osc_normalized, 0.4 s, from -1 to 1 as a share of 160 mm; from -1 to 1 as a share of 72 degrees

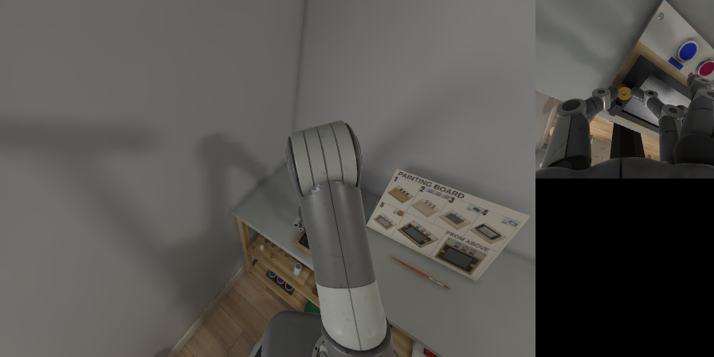R 520 40 48, 0 -2 -100, -2 -100 2, 20, tips 0 -23 175, 30 107 170, 0 20 177, -30 107 170. Base. Camera 23 166 807, 73 9 -68, 12 -99 0

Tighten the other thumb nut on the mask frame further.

[0.001, 0.004, -0.004, 0.001, 0.002, -0.392, 0.96, 0.000, 0.035, -0.016, 0.000, -0.039, 0.017, 0.000, -0.046, -0.021, 0.000, -0.047, 0.021, 0.001, 0.000, -0.001]
